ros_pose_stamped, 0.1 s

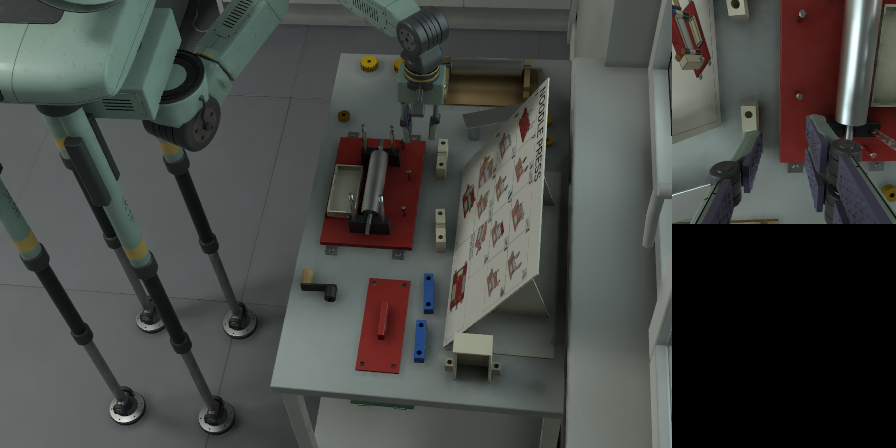R 660 75 140, -5 -3 -100, -100 0 5, 33. Base. Camera 840 -1179 1560, -17 57 -80, 98 15 -11
pose: {position: {x: 0.6603, y: 0.0753, z: 0.1403}, orientation: {x: 0.708, y: -0.705, z: -0.009, w: 0.029}}
gripper: {position: 0.0333}
base: {forward: 0.0000, left: 0.0000, turn_left: 0.000}

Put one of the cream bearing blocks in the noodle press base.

pose: {position: {x: 0.6802, y: 0.0900, z: 0.1023}, orientation: {x: 0.709, y: -0.706, z: -0.003, w: 0.012}}
gripper: {position: 0.0303}
base: {forward: -0.0001, left: 0.0002, turn_left: 0.000}
